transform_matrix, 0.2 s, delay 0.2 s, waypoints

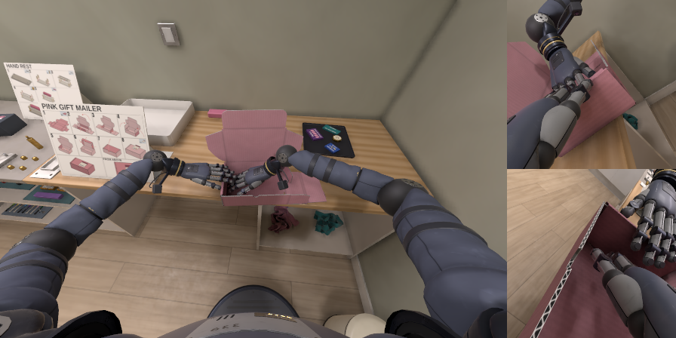R 514 -4 792, 0 2 -100, 2 100 2, 28, tips 56 104 75, 27 143 97, 4 151 105, -18 145 97, -40 121 88. L 518 164 819, 5 -31 -95, -4 95 -31, 29, tips 56 -104 74, 27 -143 98, 4 -153 102, -18 -144 98, -40 -124 84. Base. Head 0 49. Camera 125 -2 1375, 66 0 -75, 0 -100 0
right matrix: -1.000 0.016 -0.001 0.514 0.016 1.000 0.017 -0.004 0.001 0.017 -1.000 0.792; gripper: 0.028; thumb: 0.056 0.104 0.075; index: 0.027 0.143 0.097; middle: 0.004 0.151 0.105; ring: -0.018 0.145 0.097; little: -0.040 0.121 0.088
left matrix: -0.998 -0.039 0.052 0.518 -0.053 0.949 -0.310 0.164 -0.038 -0.312 -0.949 0.819; gripper: 0.029; thumb: 0.056 -0.104 0.074; index: 0.027 -0.143 0.098; middle: 0.004 -0.153 0.102; ring: -0.018 -0.144 0.098; little: -0.040 -0.124 0.084
base: 0.000 0.000 0.000
head: -0.001 0.849

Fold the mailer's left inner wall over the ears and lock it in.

right matrix: -0.999 0.032 -0.005 0.516 0.032 0.999 0.007 -0.007 0.005 0.006 -1.000 0.784; gripper: 0.030; thumb: 0.055 0.104 0.074; index: 0.026 0.143 0.097; middle: 0.002 0.155 0.100; little: -0.040 0.122 0.086
left matrix: -0.998 -0.054 0.026 0.516 -0.059 0.963 -0.265 0.168 -0.011 -0.266 -0.964 0.811; gripper: 0.028; index: 0.027 -0.141 0.100; ring: -0.018 -0.145 0.097; little: -0.039 -0.112 0.095
